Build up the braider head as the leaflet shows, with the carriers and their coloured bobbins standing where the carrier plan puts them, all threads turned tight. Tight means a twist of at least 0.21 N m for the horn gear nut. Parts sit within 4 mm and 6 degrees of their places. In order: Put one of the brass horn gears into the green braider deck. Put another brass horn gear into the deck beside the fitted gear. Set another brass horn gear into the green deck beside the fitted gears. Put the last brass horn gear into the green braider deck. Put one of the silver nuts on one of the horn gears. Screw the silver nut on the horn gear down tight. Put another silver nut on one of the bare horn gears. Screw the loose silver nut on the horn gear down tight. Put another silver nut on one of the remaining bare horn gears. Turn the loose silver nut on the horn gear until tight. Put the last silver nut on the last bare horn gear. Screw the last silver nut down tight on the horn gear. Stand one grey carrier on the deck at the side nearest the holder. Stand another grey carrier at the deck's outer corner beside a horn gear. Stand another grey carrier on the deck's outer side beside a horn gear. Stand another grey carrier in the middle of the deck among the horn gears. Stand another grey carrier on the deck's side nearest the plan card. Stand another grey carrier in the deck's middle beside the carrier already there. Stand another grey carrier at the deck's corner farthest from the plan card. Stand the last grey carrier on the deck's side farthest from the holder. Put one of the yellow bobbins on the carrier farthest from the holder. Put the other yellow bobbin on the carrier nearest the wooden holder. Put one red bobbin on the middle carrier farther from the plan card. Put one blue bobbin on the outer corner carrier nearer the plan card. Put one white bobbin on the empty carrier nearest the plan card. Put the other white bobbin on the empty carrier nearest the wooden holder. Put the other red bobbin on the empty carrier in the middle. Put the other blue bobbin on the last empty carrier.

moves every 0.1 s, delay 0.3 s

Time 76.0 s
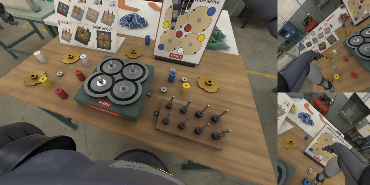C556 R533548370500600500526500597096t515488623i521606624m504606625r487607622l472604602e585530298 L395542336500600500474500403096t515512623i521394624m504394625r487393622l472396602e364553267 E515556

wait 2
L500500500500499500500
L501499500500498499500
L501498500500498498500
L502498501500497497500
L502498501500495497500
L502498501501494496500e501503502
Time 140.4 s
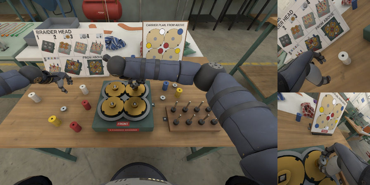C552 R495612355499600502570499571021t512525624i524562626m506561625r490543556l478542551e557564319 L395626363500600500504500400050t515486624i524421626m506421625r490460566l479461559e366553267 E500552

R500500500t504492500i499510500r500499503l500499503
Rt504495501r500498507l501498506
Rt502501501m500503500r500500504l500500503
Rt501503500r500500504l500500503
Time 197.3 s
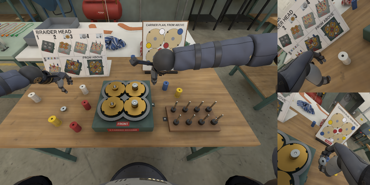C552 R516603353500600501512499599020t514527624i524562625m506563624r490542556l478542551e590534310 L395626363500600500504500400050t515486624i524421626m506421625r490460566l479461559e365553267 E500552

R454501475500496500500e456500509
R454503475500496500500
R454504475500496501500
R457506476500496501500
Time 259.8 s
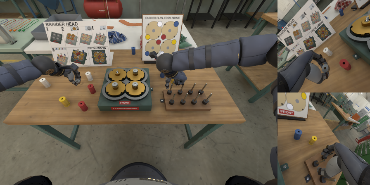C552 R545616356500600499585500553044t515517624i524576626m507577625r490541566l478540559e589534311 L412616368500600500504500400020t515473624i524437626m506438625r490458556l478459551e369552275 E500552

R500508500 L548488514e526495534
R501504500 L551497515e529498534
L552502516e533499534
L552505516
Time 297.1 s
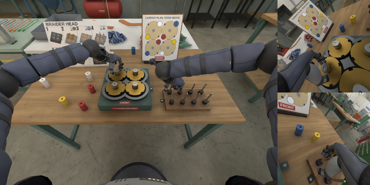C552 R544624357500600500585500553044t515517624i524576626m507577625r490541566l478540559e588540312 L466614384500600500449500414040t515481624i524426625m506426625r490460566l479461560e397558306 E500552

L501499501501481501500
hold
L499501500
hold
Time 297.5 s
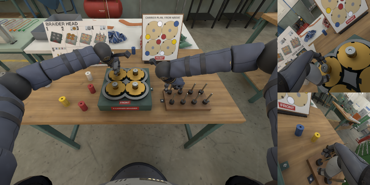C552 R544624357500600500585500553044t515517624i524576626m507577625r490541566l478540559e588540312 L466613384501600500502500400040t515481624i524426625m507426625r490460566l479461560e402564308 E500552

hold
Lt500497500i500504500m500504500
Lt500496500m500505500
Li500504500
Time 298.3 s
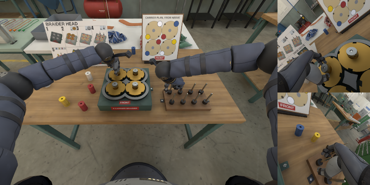C552 R545624357500600500585500553044t515517624i524576626m507577625r490541566l478540559e588540312 L466614384500600500503500400032t515477624i524430625m506431625r490460566l479461560e403564309 E500552

Lt500502500i500499500m500505500
Lt500497499i500502499m500502499
L500500499t500494499i499504499r500500498l500499498
L500500499500503500500t500493499m500503498r500500497l500500498
L499500499500520500500l500500497
L499501500499537500500i500504499r500499497l500500498
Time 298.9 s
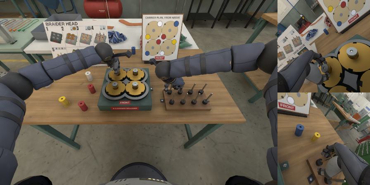C552 R545624357500600500585500553044t515517624i524576626m507577625r490541566l478540559e588540312 L466613384500600500503500400027t515476624i524432625m507436626r490460566l479461560e403564309 E500552

L499501500499542500500e487493493
L500501500500541499500i500505499m500504499l500499499
L500501500500539499500t499495499
L501501499500539499500t499494499i499507499r500500499l501499499
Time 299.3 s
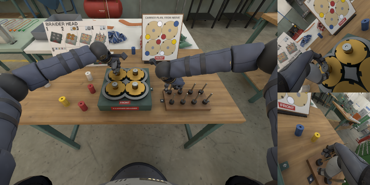C552 R545624357500600500585500553044t515517624i524576626m507577625r490541566l478540559e588540312 L466613384500600500475499403024t516473624i523433625m506436625r490460563l479461557e399564307 E500552

L502501498500539500500t500493498i499508498
L501501498500541500500t500493498i499508498m500503499r500499498l500500499
L502502497499544500500t500492498i500509498m500504498l500500499
L503501495499536500500t499491498i500512497m500505498l500500499
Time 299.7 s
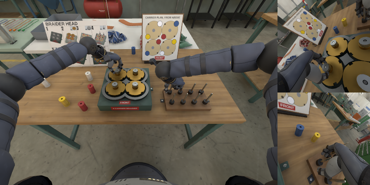C552 R545624356500600500585500553044t515517624i524576626m507577625r490541566l478540559e588540312 L466613385500600500420500440021t515471623i523433625m506437625r490459561l479460555e401565307 E500552

L502501494499519500500t500491498r500500499l500500499
Lt501488497i499511497m500504499r500500499l500499499
Lt503487496i499511497m500504499r500499498l500499498
Lt503486496i499512497
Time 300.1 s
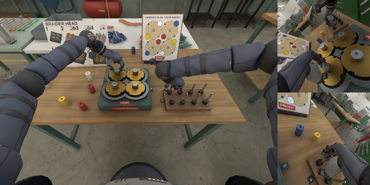C552 R544624356500600500585500553044t515517624i524576626m507577625r490541566l478540559e588539312 L466613385501600501401501486019t515470623i523433625m506439624r490458560l478460554e411566312 E500552

Lt502493498i500506498m500502499r500500499l501500500
Lt500501500i500501500m500500499r500501501l500501501
Lt500502500i500499500m500498500
Lt500503500i500497500m500497500
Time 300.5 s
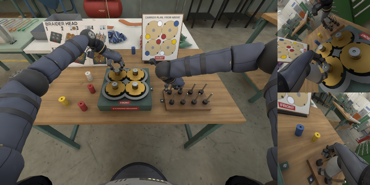C552 R544624356500600500585500553044t515517624i524576626m507577625r490541566l478540559e588540312 L466613385501600501400501491018t513470623i524434625m506440624r490458558l478459553e413565313 E500552

Lt501504500i500497500m500497500
Lt502508501i500493500m501491500r500500502l500500502
Li500493500m501489501r500502503l500500503
Li500494500m502488501r500502503
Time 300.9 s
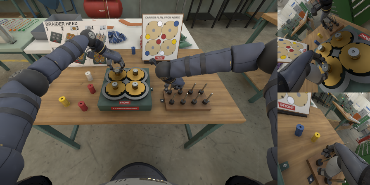C552 R545624357500600500585500553044t515517624i524576626m507577625r490541566l478540559e588540312 L466613385501600501400501491026t513473623i524430625m505436624r490459559l478460554e412566313 E500552

Li500499500m501495501r500502503
L500500500t501501500i500502500m500500501r500500502l501500502
L500500500m500502500r500500502
L500500498r500500502
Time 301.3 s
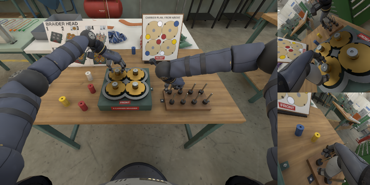C552 R545623357500600500585500553044t515517624i524576626m507577625r490541566l478540559e588540312 L466613384501600500400501491041t514480624i524423625m506424625r490460562l478460556e412566313 E500552

L500500497500490500500r500500502l500500501
L500500499500472500500l500501501e472498488
L499500499500461500500r500499501
L499499499500460500500
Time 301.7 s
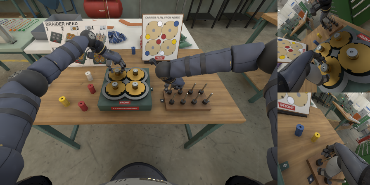C552 R545623357500600500585500553044t515517624i524576626m507577625r490541566l478540559e588540312 L466613384500600500401500489040t515480624i524426625m507426625r490461564l479460558e412566313 E500552

L501499500500461500500l500500501
L502499500500461499500e490500494
L501500499500461499500e497513495
L500501500500460500500
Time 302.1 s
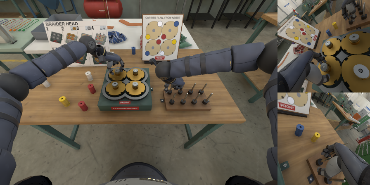C552 R545623357500600500585500553044t515517624i524576626m507577625r490541566l478540559e588540313 L466614384500600500421500438040t515480624i524426625m507426625r490460566l478461559e400564307 E500552

L500500501500460500500
L500499501500474500500
hold
L500500500
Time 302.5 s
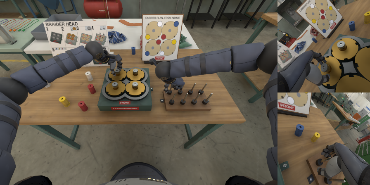C552 R545624357500600500585500553044t515517624i524576626m507577625r490541566l478540559e588540312 L466614384501600500469500405040t515480624i524426625m507426625r490460566l478461560e399567305 E500552

hold
hold
hold
Lt500496500i500505500m500505500
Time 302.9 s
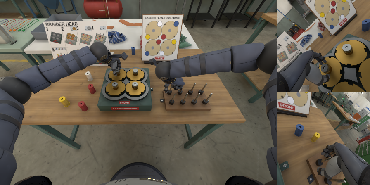C552 R545624357500600500585500553044t515517624i524576626m507577625r490541566l478540559e588540312 L466614384501600500484500401040t515480624i524426625m507426625r490460566l478461560e400567306 E500552

hold
Lt500496500i500505500
Lt500496500i500505500m500505500
Li500505500m500505500
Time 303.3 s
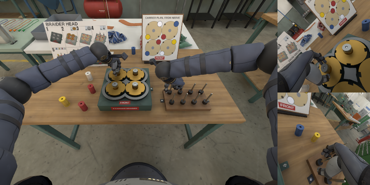C552 R544624357500600500585500553044t515517624i524576626m507577625r490541566l478540559e588540312 L466614384501600500484500401036t515479624i524428625m507428625r490460566l478461560e400567306 E500552

Lt500497500i500501500
Lt500501500m500505500
Lt500493499i499505499m500503499l501500499
L500500499500510500500r500500498l501500498
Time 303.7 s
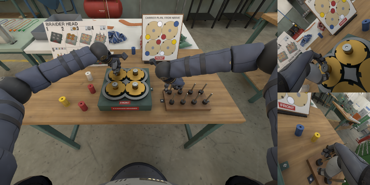C552 R545624357500600500585500553044t515517624i524576626m507577625r490541566l478540559e588540312 L466614384501600500484500401027t515475624i524432626m507434625r490460566l478461560e400567306 E500552

L499501500500527500500t500492499i499506499r500500497l500500497
L498501500500538500500i500505499m500503499
L499502500500541500500i500506499r500499498l500500498
L500502500500541500500
L501502499499541500500t499495498i500508498m500503499
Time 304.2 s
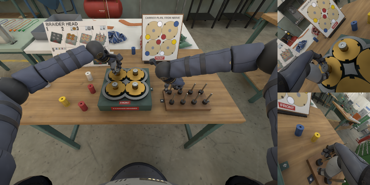C552 R545624357500600500585500553044t515517624i524576626m507577625r490541566l478540559e588540312 L466613384500600500459500409023t515472624i523434626m507436625r491460564l479460557e399567306 E500552

L501502498499542500500t498493498i499509498r499500499
L502502497499543500500t500493498i499511497r499500498l500499499
L501501497500539499500m500503499
L500502497500523499500t500490498m500505499r500499498l500499498
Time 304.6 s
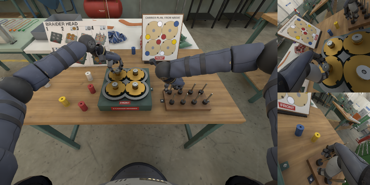C552 R545624356500600500585500553044t515517624i524576626m507577625r490541566l478540559e588540312 L466613385500600500414500449021t515471624i524432626m506437625r491459562l479460556e401568306 E500552

Lt498489497m500506498
L499501496499502501500t497487496i499510497
Lt496486496r500500499
Lt496485495i499511497m500506497r500500498l501500499
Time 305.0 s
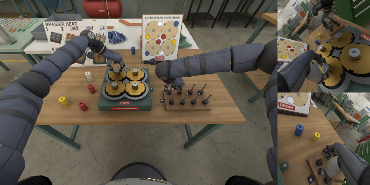C552 R544624356500600500585500553044t515517624i524576626m507577625r490541566l478540559e588540312 L466613385502600501400502490022t518472624i523434626m506437625r490459560l478459555e412568312 E500552

Lt498490497i500507498m500504498r500500499l500500499
Lt500498500i500502500m500501500r500500501l500500501
L498502497t501501500i500499500m500499500r500500501l500500501
Lt500503500i500498500m500497500
